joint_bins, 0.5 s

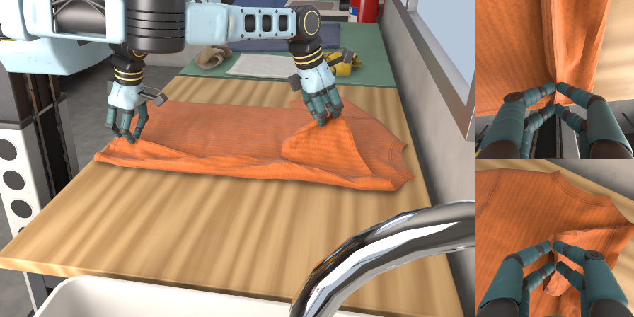R joints 88 10 -98 62 -98 64 -61, 630 -8 932, 32 15 -93, 42 -91 0, 0, tips 19 -9 128, 19 5 127, -19 8 129, -19 -7 128. L joints 89 -4 -106 114 -88 74 17, 186 -73 884, -17 4 -99, -18 -98 -1, 0, tips 18 10 129, 19 -7 128, -19 -5 127, -19 5 127. Torso joints 704. Base. Camera 611 -975 1335, -16 87 -47, 98 18 -1

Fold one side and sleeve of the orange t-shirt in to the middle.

140 149 130 152 127 137 148 0 128 128 128 128 128 128 128 128 128 128 128 128 127 121 137 122 138 131 141 0 128 128 128 128 128 128 128 128 128 128 128 128 128 128 128 128
